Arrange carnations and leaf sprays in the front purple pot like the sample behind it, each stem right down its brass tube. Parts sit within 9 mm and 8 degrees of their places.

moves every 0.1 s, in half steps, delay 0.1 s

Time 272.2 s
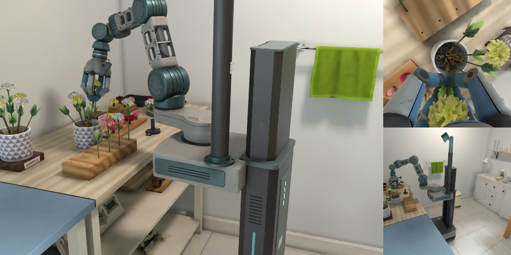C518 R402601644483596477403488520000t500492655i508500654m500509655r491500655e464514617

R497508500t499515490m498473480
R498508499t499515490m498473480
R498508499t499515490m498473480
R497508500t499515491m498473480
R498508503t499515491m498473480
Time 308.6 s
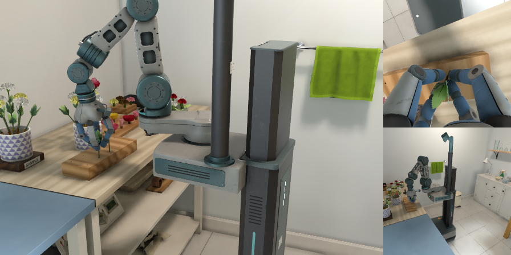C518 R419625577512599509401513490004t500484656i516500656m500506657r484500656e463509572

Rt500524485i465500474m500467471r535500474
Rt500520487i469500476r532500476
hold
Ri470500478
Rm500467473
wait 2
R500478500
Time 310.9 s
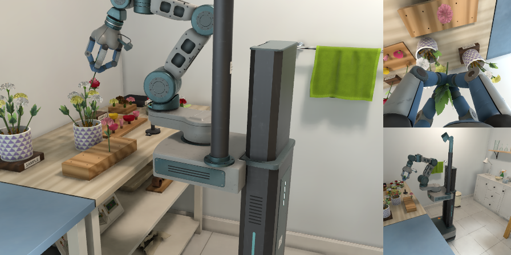C518 R417561610454589509412457480000t500489654i507500652m500505655r491500653e515520588

R525474601497492513500
R529496605496490512500t500518489i476499482m500467472r526499480
R533522600495490509500i476499482r527499480
R535546591493492505500i476498482r527499479
R530570578494492501500i477498482r527498479
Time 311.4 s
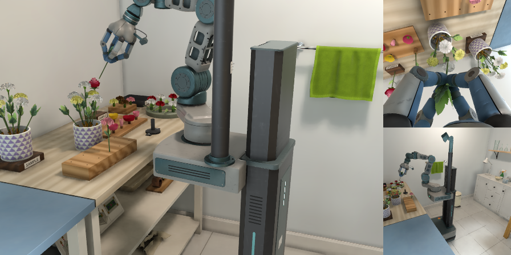C518 R424562636447585501418449475000t500489654i507500652m500505655r491500653e518512598

R525584565494492498500i477498482r527498479
R513596548494492495500i477498482m500467471r527498479
R502602532493492492500t500517489i477498482r527498479
R489602517493494489500i477498482r527498479
R481596505494496488500i477498482r527498479
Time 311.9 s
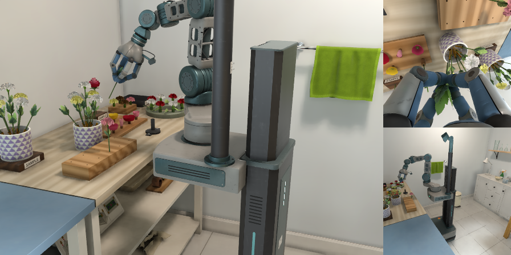C518 R427584647450586493418450472000t500489654i507500652m500505655r491500653e511509606

R472582496496498486500i477498483
R473564492497498488500t500517490i477498483
R482534494499500492500i477497483
Ri477497483
Ri477497483
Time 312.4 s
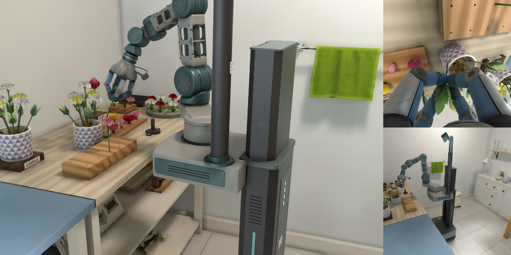C518 R422600646459590488414457472000t500489654i507500652m500505655r491500653e499509616

Ri477497483
Ri477497483
R491502495i478497484
R473504489i478497484
R461508485i478496484m499467471
R462514483i478496484
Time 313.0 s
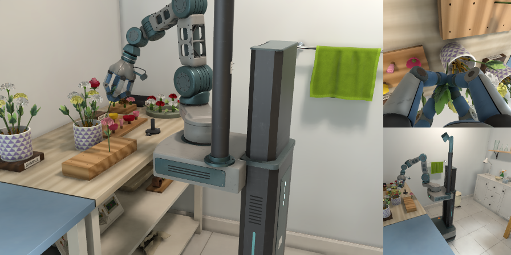C518 R420601645459590489414457472000t500489654i507500652m500505655r491500653e497509616

R474516487i478496484m499466471
R487514494i478496484m499466470
R492510497i478496484m499466470
R496508499i478496484m499466470
R496508499i478495484m499466470
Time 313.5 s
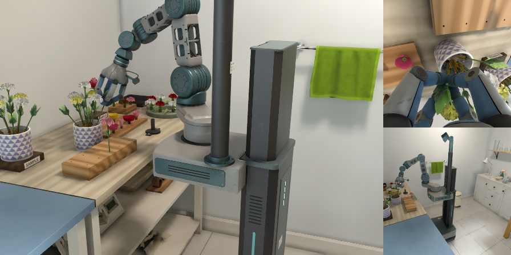C518 R414604642459590488414457472000t500489654i507500652m500505655r491500653e492510617

R494508501i478495484m499466470
R494506501i478495484m499466470
R496504499i478495484m498466470
R502508497i478495484m498466470
R511514493i478495484m498466470
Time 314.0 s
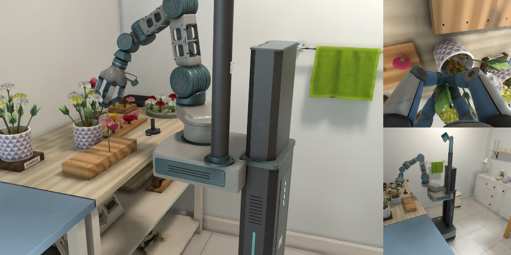C518 R412606642459590489414457472000t500489654i507500652m500505655r491500653e490510617

R513516493i475500480m500468473
R505516494t499516491
R495516493t499516491
R489518494t499516491m500467472
R491516495t499516491r528500478
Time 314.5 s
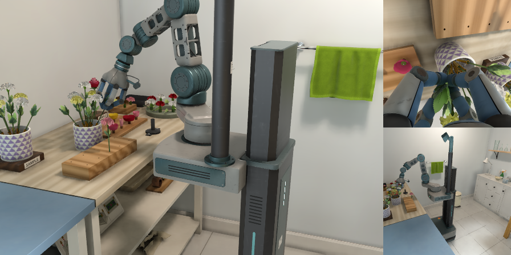C518 R414608641458590489414457472000t500489654i507500652m500506655r491500653e491510617

hold
hold
hold
R494514495t499518489i471500476m500464468r530500475
R489522494i470500475m500464467r531500474
R485526493
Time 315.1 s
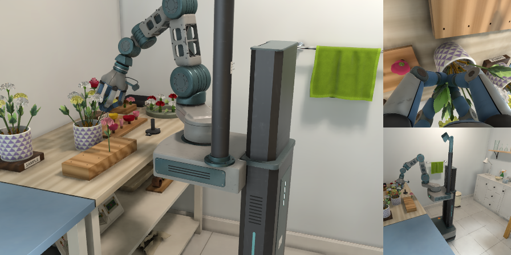C518 R413610641458590489414457472000t500489654i507500652m500506655r492500653e489510618

R486526492
R488524493
R489520494t499519488r532500472
hold
Rt499518489r531500473
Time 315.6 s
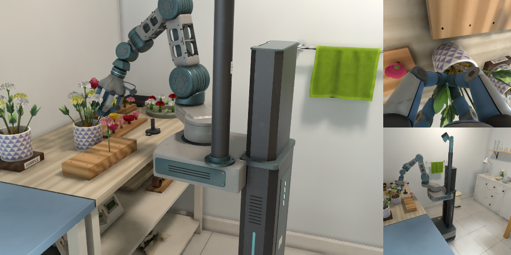C518 R411614640458590489414457472000t500489654i507500652m500506656r492500653e486511619

hold
Rt500521485i471500476r530500475
hold
Rt500511493i484500489m500479486r517500489
R495508496t500500501i500500501m500499500r501500500
R497506498t500498501i502500500m500502500r498500500
R498504499t500497500i504500500m500504500r496500500
R501502498t500499499i501500499m500502499r499500499
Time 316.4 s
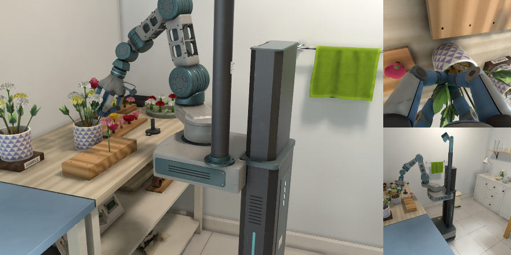C518 R411615640459590489414457472003t500486655i510500653m500508656r489500653e485511619

R503496500t500498500i503500500m500503500r498500500
R510486503t500487501i514500502m500518501r487500502
R518478506t500487502i515500504m500519501r485500503
R523470510t500488502i515500504m500517501r485500503
R523462510t500491502i513500503m500512501r487500503
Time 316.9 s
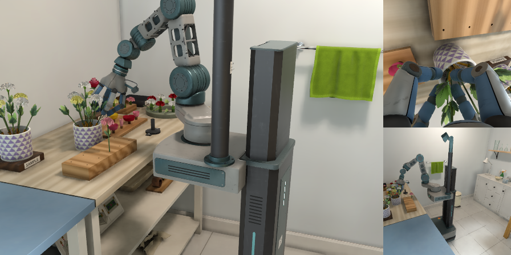C518 R413611640459590489414457472032t500474656i523500655m500525657r477500655e488510618

R523454510500498500500t500493501
R524452509i506500501m500505500
R527444508502494504500t500489500i511500500m500511500r489500500
R530430504507488508500t500479500i522500500m500522500r478500500
R530420485511488509500t500469500i532500500m500531500r468500500e568500462
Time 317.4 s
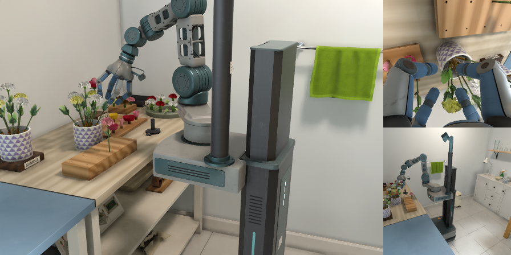C518 R421596643457589489417455467067t500456658i542500658m500542658r458500658e501509612

R519416459514492508500t500469500i533500500m500532500r467500500
R506422431515498507500
R494436411518506504500
R490450406518514499500
R491460411517518495500
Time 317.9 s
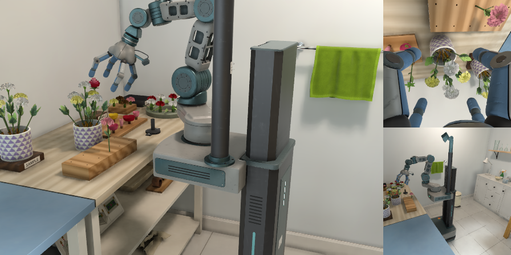C518 R423578628452588501419456461129t500426658i574500658m500573658r426500658e517512600

R494466421515520494500
R497470429512520491500
R503474438509518492500
R504486462505512494500
hold
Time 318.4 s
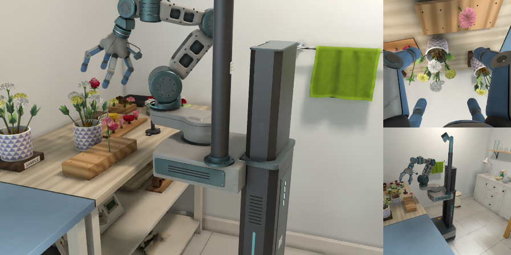C518 R422570610458589517412464471130t500425658i574500658m500574658r426500658e519524600

hold
R500502503
hold
R500500500
hold
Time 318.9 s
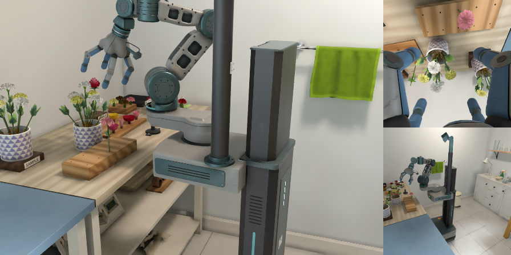C518 R423570610459589519411465472130t500425658i574500658m500574658r426500658e517525598

hold
hold
hold
hold
hold
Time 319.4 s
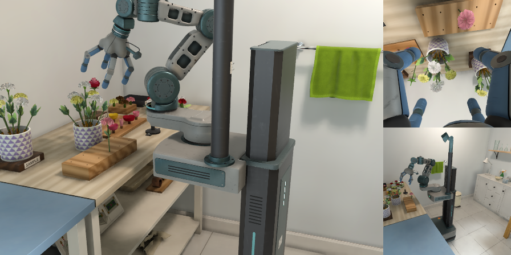C518 R423570610459589519411465472130t500425658i574500658m500574658r426500658e517525598

hold
hold
hold
hold
hold
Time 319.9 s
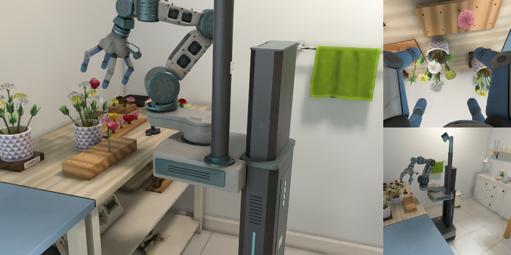C518 R423570610459589519411465472130t500425658i574500658m500574658r426500658e517525598

done
